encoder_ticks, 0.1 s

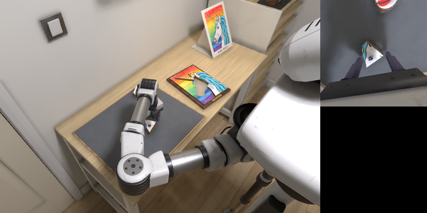R joints -67 93 91 125 88 87 -47, 636 32 45, 0 0 -100, -18 -98 0, 68. Torso joints 533. Base. Camera 188 458 842, 45 -49 -74, -74 -67 0
1285,3109,3083,3465,3047,3039,1512,68,533,0,0,2048

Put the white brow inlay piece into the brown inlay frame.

1285,3105,3091,3465,3055,3034,1512,68,533,0,0,2048
